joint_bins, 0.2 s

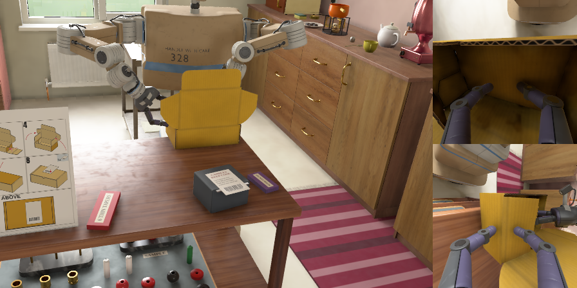R joints 98 43 -97 94 -50 34 55, 419 -127 882, -10 71 -70, -10 69 72, 31, tips 0 -24 146, 0 24 147. L joints 107 13 -108 106 -51 -5 102, 412 19 830, 22 -36 -90, -12 91 -40, 41, tips 0 29 146, 0 -28 146. Torso joints 391. Base. Camera 1841 -256 1497, -88 19 -44, 18 98 6

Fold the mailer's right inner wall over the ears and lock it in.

140 114 124 133 112 111 139 64 128 128 128 128 128 128 128 128 128 128 128 128 128 100 128 128 128 128 128 128 128 128 128 128
